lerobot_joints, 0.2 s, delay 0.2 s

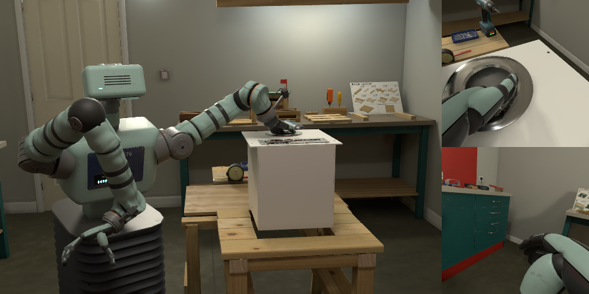R joints 139 17 -135 124 -112 100 20, 433 -186 829, 58 -33 -75, -29 -94 19, 81, tips 13 -19 99, 18 97 99, 3 98 101. L joints 9 118 25 112 144 -139 -116, 447 480 1056, 63 28 -72, 73 -53 43, 0, tips 54 -82 65, 18 -48 75, 4 -48 68. Torso joints 140. Base. Camera 1513 -465 1337, -83 53 -20, 54 84 -3
{"right_j1.pos": 138.6, "right_j2.pos": 17.3, "right_j3.pos": -134.8, "right_j4.pos": 123.6, "right_j5.pos": -112.2, "right_j6.pos": 99.5, "right_j7.pos": 20.0, "right_grip.pos": 100, "right_thumb_x.pos": 12.8, "right_thumb_y.pos": -18.7, "right_thumb_z.pos": 98.7, "right_index_x.pos": 17.6, "right_index_y.pos": 97.3, "right_index_z.pos": 99.5, "right_middle_x.pos": 3.0, "right_middle_y.pos": 98.3, "right_middle_z.pos": 100.6, "left_j1.pos": 8.9, "left_j2.pos": 117.8, "left_j3.pos": 25.5, "left_j4.pos": 112.0, "left_j5.pos": 143.7, "left_j6.pos": -139.3, "left_j7.pos": -115.6, "left_grip.pos": 0, "left_thumb_x.pos": 54.4, "left_thumb_y.pos": -81.8, "left_thumb_z.pos": 64.6, "left_index_x.pos": 18.3, "left_index_y.pos": -47.8, "left_index_z.pos": 74.7, "left_middle_x.pos": 4.2, "left_middle_y.pos": -47.8, "left_middle_z.pos": 67.6, "t1.pos": 139.7, "forward.pos": 0.0, "left.pos": 0.0, "turn_left.pos": 0.0}

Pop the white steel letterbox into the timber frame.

{"right_j1.pos": 138.4, "right_j2.pos": 17.3, "right_j3.pos": -134.9, "right_j4.pos": 123.7, "right_j5.pos": -112.4, "right_j6.pos": 99.4, "right_j7.pos": 20.3, "right_grip.pos": 100, "right_thumb_x.pos": 12.2, "right_thumb_y.pos": -19.1, "right_thumb_z.pos": 98.7, "right_index_x.pos": 17.5, "right_index_y.pos": 97.4, "right_index_z.pos": 99.4, "right_middle_x.pos": 3.0, "right_middle_y.pos": 98.5, "right_middle_z.pos": 100.6, "left_j1.pos": 10.4, "left_j2.pos": 118.2, "left_j3.pos": 25.1, "left_j4.pos": 111.7, "left_j5.pos": 146.2, "left_j6.pos": -140.9, "left_j7.pos": -114.7, "left_grip.pos": 0, "left_thumb_x.pos": 54.1, "left_thumb_y.pos": -79.9, "left_thumb_z.pos": 66.6, "left_index_x.pos": 19.0, "left_index_y.pos": -44.5, "left_index_z.pos": 66.9, "left_middle_x.pos": 4.2, "left_middle_y.pos": -46.5, "left_middle_z.pos": 61.4, "t1.pos": 140.5, "forward.pos": 0.0, "left.pos": -0.1, "turn_left.pos": 0.0}
